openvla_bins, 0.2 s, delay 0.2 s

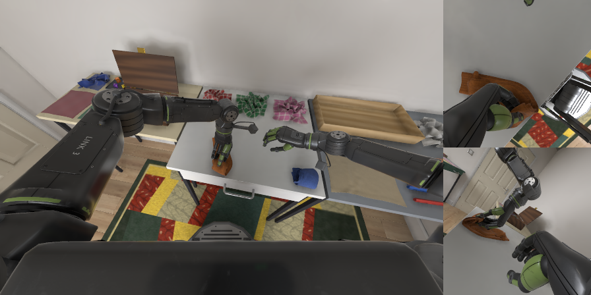R 201 -5 619, -44 32 84, -78 -60 -18, 24, tips 15 27 124, 21 66 125, 4 66 125, -13 67 122, -27 68 110. L -8 65 607, -34 93 10, -28 0 -96, 2, tips 15 -47 124, 21 -65 125, 4 -65 125, -13 -59 122, -28 -61 109. Base. Head 0 55. Camera 1358, 0 -57 -82

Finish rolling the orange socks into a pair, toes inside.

128 128 128 128 128 128 65 128 128 128 128 128 128 128 128 128 128 128 128 128 128 128 130 128 133 138 132 125 0 127 131 130 128 127 129 128 127 128 128 128 128 128 127 128 128 128 128 128 128
